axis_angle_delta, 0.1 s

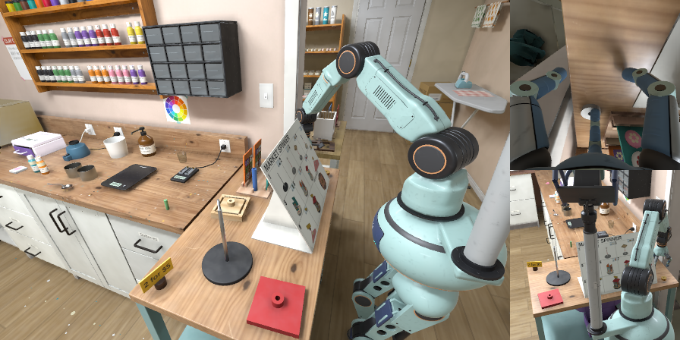R 433 -358 22, 6 0 -100, 44 90 3, 91, tips 0 -55 147, 46 27 148, -46 27 148. Base. Camera 239 721 603, 33 -81 -49, -93 -35 -5

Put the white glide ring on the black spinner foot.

position: -0.1 0.1 0.3; rotation: -0.27 0.24 -0.93 0.8; gripper: 12.9; thumb: 0.0 -1.8 0.0; index: 1.8 0.9 -0.1; middle: -1.8 0.9 -0.1
